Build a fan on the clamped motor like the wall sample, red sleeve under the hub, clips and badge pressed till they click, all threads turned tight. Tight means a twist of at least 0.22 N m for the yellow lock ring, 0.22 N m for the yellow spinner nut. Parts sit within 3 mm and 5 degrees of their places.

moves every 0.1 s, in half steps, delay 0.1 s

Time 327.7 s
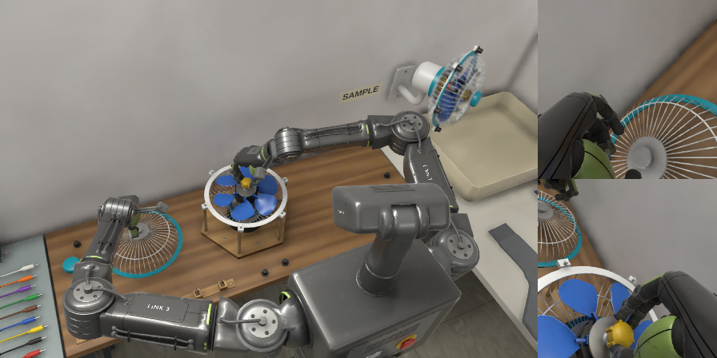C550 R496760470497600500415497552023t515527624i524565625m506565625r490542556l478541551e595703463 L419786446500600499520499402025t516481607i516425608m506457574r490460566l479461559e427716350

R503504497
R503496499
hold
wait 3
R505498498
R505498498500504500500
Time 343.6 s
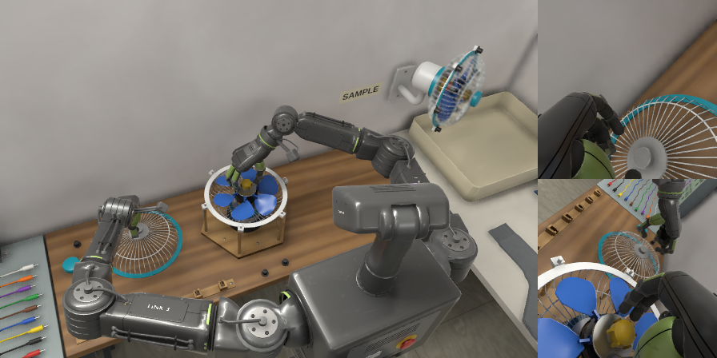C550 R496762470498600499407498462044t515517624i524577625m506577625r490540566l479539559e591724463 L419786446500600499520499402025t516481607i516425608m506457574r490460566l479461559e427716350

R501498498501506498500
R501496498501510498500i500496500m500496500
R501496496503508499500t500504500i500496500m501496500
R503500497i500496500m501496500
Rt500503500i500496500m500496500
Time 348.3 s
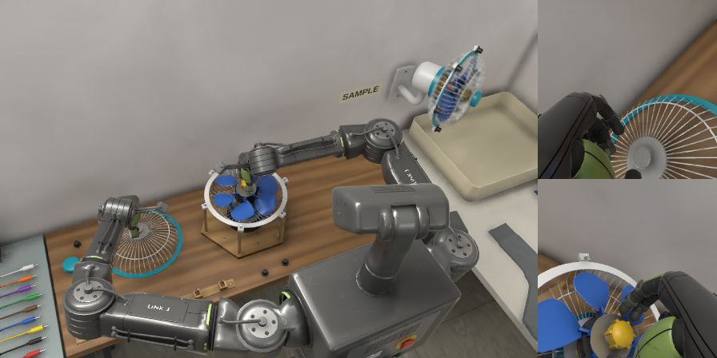C550 R497762470500600499479501598045t515517624i524576625m506577625r490540565l478539559e578706459 L419786446500600499520499402025t516481607i516425608m506457574r490460566l479461559e427716350

R503500499499396502500e572518520
R502500501499406502500
R500498500499414502500
R500498500497418501500
R500498500499418502500
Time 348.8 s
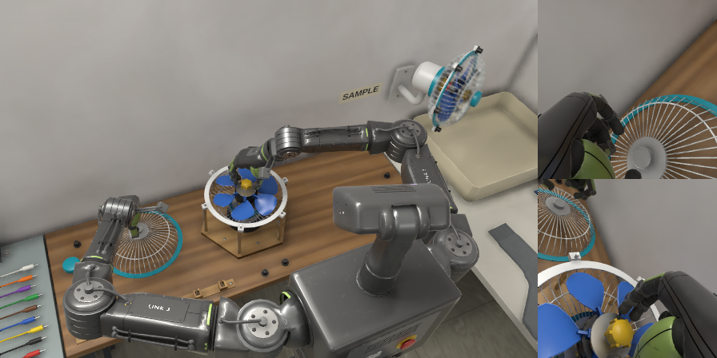C550 R496762471500600500406500535045t515517624i524576625m506577625r490540566l478539559e595711464 L419786446500600499520499402025t516481607i516425608m506457574r490460566l479461559e427716350

R503498499499418502500
R503498499502418501500
R501500498502416501500
R501500498500410500500
R501498496500402500500
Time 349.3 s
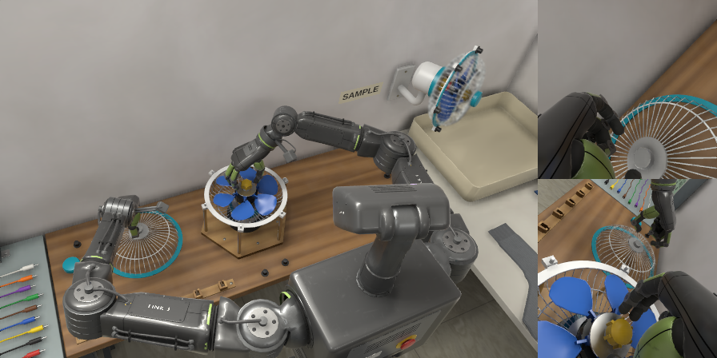C550 R496762471499600500408499461045t515517624i524576625m506577625r490540566l478539559e591721463 L419786446500600499520499402025t516481607i516425608m506457574r490460566l479461559e427716350

R501498496501426503500
R503498497501466503500
hold
hold
R504496499503506499500t500502500i500498500m500498500
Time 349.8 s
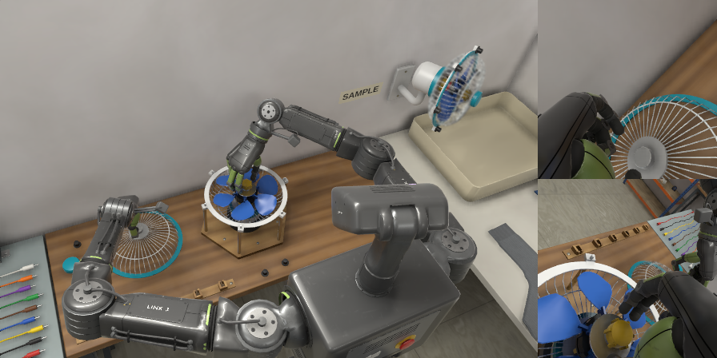C550 R496762470498600499433498426045t515517624i524576625m506577625r490540566l478539559e577723459 L419786446500600499520499402025t516481607i516425608m506457574r490460566l479461559e427716350

R503496497503510497500t500504500i500495500m500495500
R503498497
R505502498500504500500t500504500i500495500m500495500
R504502499500502500500t500503500i500495500m500495500
Rt500503500m500495500
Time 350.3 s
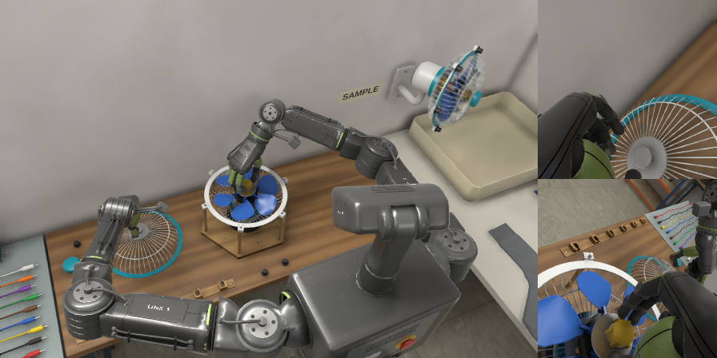C550 R496762470499600501429500430036t515520624i524571625m506572625r490540566l478539559e579722460 L419786446500600499520499402025t516481607i516425608m506457574r490460566l479461559e427716350

Rt500503500i500495500m500495500
R503498499500504500500t500503500i500495500m501500500
R503498499500524500500t500503500i500495500m500501500
R504498499500546500500t500500501i500499500m500499500
R504498499502570501500t501513497i499495498m499492497r500500499l501500499e564492517
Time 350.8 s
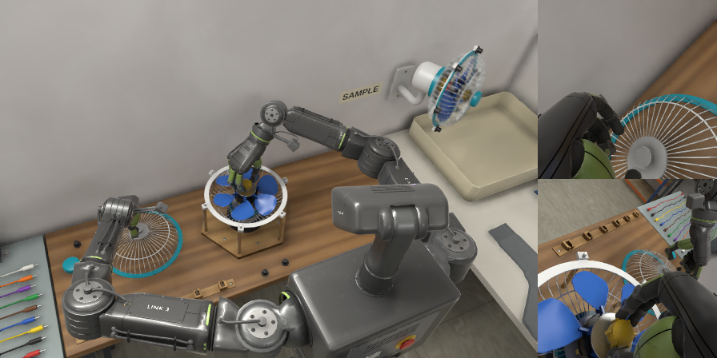C550 R496762470500600501421500439028t514523624i524565626m507569625r490540566l478539559e581723461 L419786446500600499520499402025t516481607i516425608m506457574r490460566l479461559e427716350

R504498499502586501500t503526492i498488496m499486495r500500497l501500497
R503496499501588503500t503530489i498485495m499485494e553466511
R501496498499584502500t503525491m500489496r500500497
R501496498499584502500t502521494i498487496m500492497r500500497l501500498
R501496498499584502500t502521493m500491497l501501498
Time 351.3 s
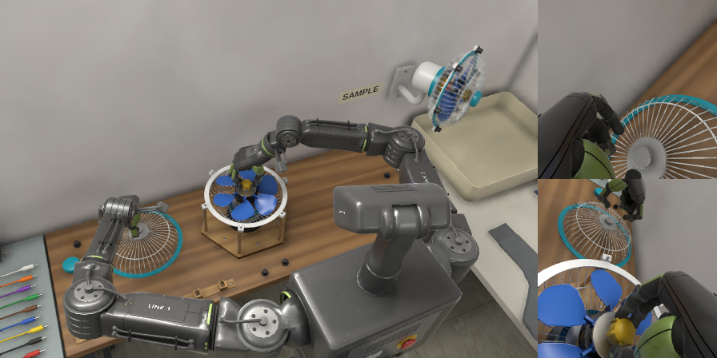C550 R497763470501600501400501510022t515527624i524565625m506563624r490540562l479539556e595716464 L419786446500600499520499402025t516481607i516425608m506457574r490460566l479461559e427716350

R501496498499584502500t503524492i497487496m500490496r500500497l500501498
R500496500502588501500t504527490i497486495m500489495r500500497l500500498
R500496500502594501500t505531488i497484494m499487494l500500498
R502496501501596503500r500501498l500501498
R502496501500596500500
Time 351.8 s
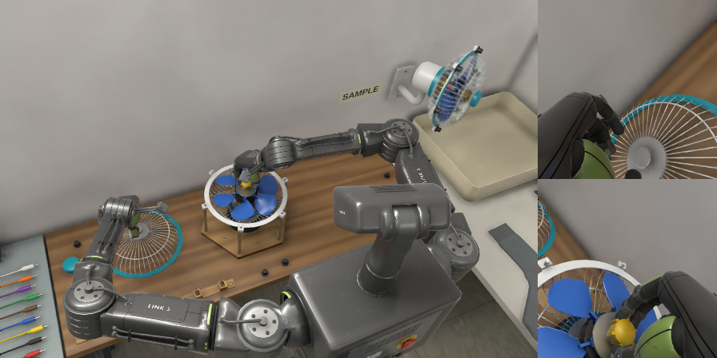C550 R497763470501600501431500573022t514526624i524564625m506563624r491540559l479540553e590709463 L419786446500600499520499402025t516481607i516425608m506457574r490460566l479461559e427716350

R501496503500598500500r499501499l500501499
R501496503500598500500e410500465
R501496503502596501500r499501499l500501499
R504496501502594501500
R504494501500596500500e420514452
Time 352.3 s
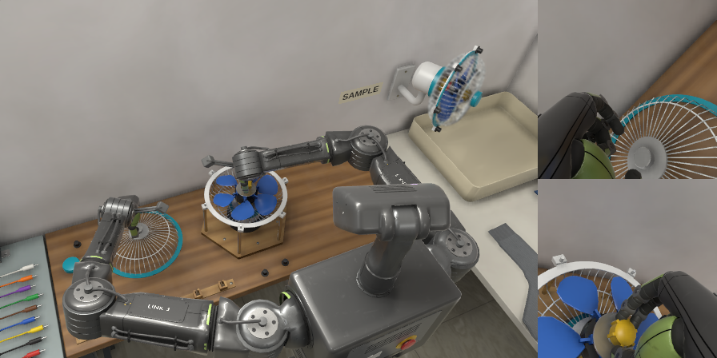C550 R496763470500600501520499598022t513526624i523564625m505563624r490541557l478542551e569709456 L419786446500600499520499402025t516481607i516425608m506457574r490460566l479461559e427716350

R504496501498598499500r500502499
R504496501501596498500e418508434
R504494499500578500500e433492439
R504494499500542500500t508531487
R506494500500514500500
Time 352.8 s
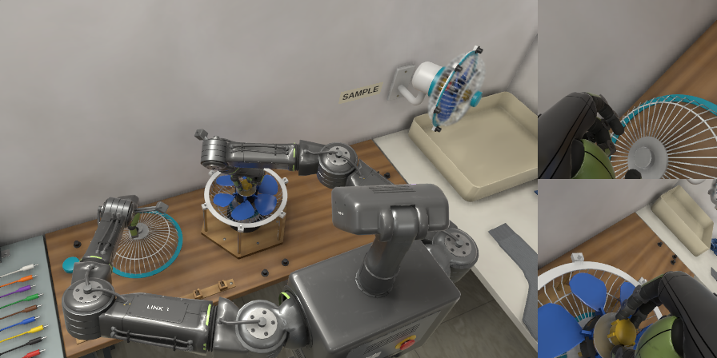C550 R496763470500600500583500556022t512527624i523564625m505563624r490543556l478542551e550712442 L419786446500600499520499402025t516481607i516425608m506457574r490460566l479461559e427716350

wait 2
Rt504518495i499491497m500493497
Rt500502500i500499500m500499500
Rt500498500i500502500m500502500
R504494499t500497500i500504500m500504500
Rt501493500i500510500m500510500r500499502l500499501
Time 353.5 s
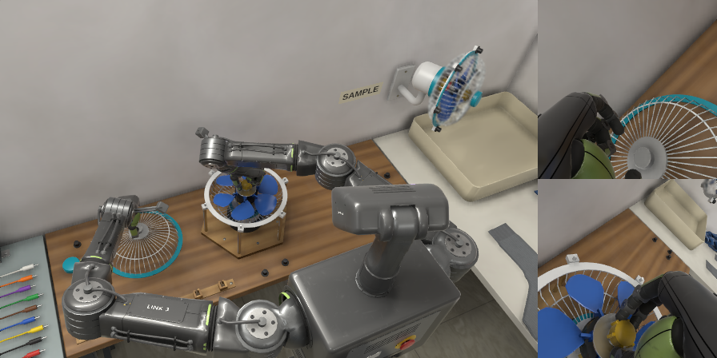C550 R496763470500600501584499554024t513525624i523565625m505564625r490543556l478542551e549711441 L419786446500600499520499402025t516481607i516425608m506457574r490460566l479461559e427716350

R503496497498496499500t502492500i500510500m501512500r500497503l500498503
R503498497498472499500t502493500m501508500r500498506l501498506
R505498498498444499500t502498500m501504500l500499504
R507498498498418499500r500500503l500500502
R505498498498398499500m500500501r500500502l500500502
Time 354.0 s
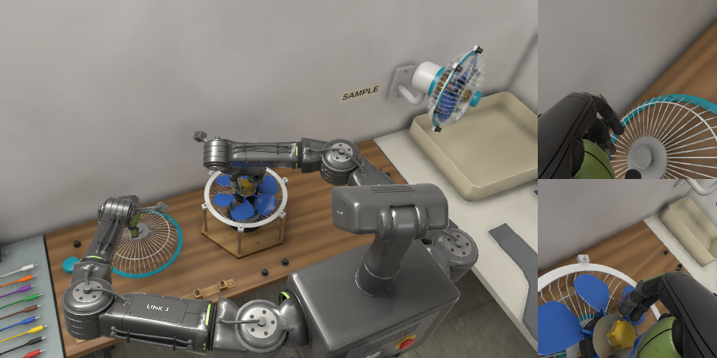C550 R496762470501600500572499570045t514516624i523576625m506576624r490541561l478540556e554709445 L419786446500600499520499402025t516481607i516425608m506457574r490460566l479461559e427716350

R503498497498388499500m500500501r500500502e588496555
R503498497497388501500r500500502e592512552
R501500496497388501500r500500502l501500502
R503498499500388500500r500500502
R503500499500388500500
